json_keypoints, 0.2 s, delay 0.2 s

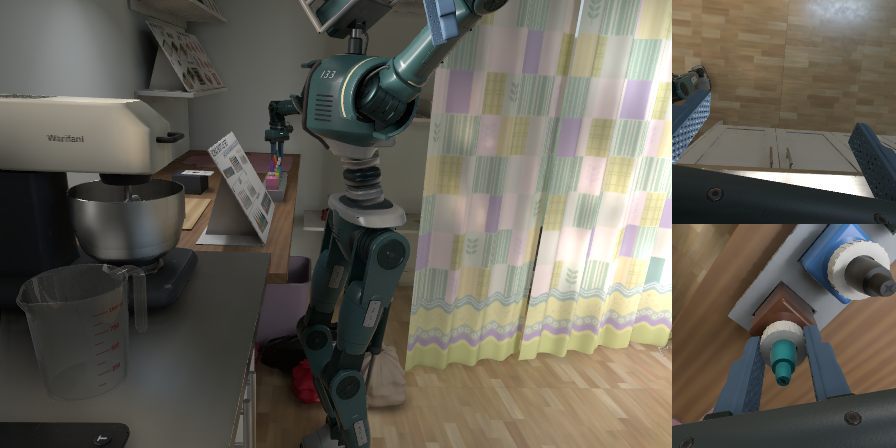R 41 -797 965, 0 0 -100, 80 60 0, 32. L 143 607 1383, -29 13 -95, 42 91 0, 110. Base. Camera 533 1240 1321, -34 -89 -30, -94 34 5
{"right": {"points": [40.6, -796.4, 1084.5, 19.8, -812.1, 964.5, 61.2, -781.2, 964.5]}, "left": {"points": [177.8, 591.5, 1496.7, 170.6, 666.4, 1382.9, 116.1, 548.4, 1382.9]}, "base": [0.0, 0.0, 0.000]}

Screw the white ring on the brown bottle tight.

{"right": {"points": [39.7, -795.4, 1085.5, 16.5, -819.6, 965.5, 63.6, -772.5, 965.4]}, "left": {"points": [177.9, 591.8, 1496.4, 170.7, 666.7, 1382.6, 116.2, 548.7, 1382.6]}}
